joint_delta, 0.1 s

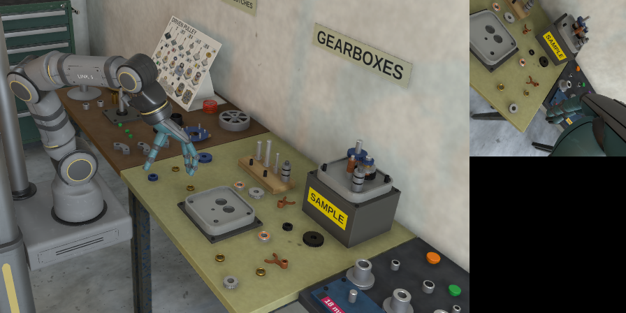R joints 3 -22 -55 92 -9 77 -56, 169 -333 341, -30 -21 -93, 95 -18 -26, 81, tips 13 -10 103, 20 89 104, 5 90 105. Torso joints 537. Base. Camera -259 -1198 947, 49 71 -51, 84 -53 6

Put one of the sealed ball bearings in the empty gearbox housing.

R583577643502434474590500t500500500i500500500m500500500 B500500500
